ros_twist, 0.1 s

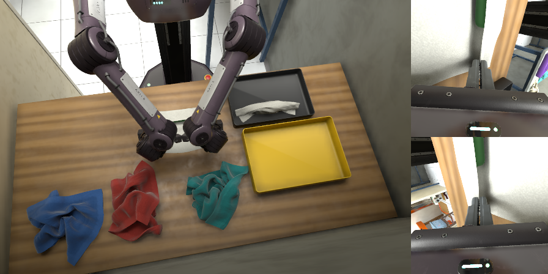R 427 -125 32, -68 0 -73, 73 -1 -68, 2. L 429 76 33, -68 0 -73, -73 0 68, 2. Base. Camera 838 -23 1012, -32 8 -94, 15 99 3

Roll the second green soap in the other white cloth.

right_twist: {linear: {x: 0.000, y: 0.000, z: 0.000}, angular: {x: 0.00, y: 0.00, z: 0.00}}
right_gripper: {position: 0.000}
left_twist: {linear: {x: 0.000, y: -0.003, z: -0.001}, angular: {x: -0.02, y: 0.02, z: 0.01}}
left_gripper: {position: 0.000}
cmd_vel: {linear: {x: 0.000, y: 0.000}, angular: {z: 0.00}}
